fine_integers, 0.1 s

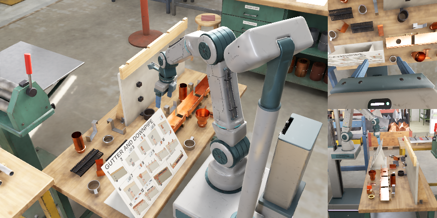R 455 -151 325, 15 1 -99, 2 -100 0, 82. Base. Camera -221 768 1211, 46 -62 -64, -82 -57 -4
45480,-15063,32461,-31270,-258,-2313,8200,0,0,0

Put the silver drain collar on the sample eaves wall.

49966,-12978,29045,-31217,-396,-2873,8200,-1,0,0
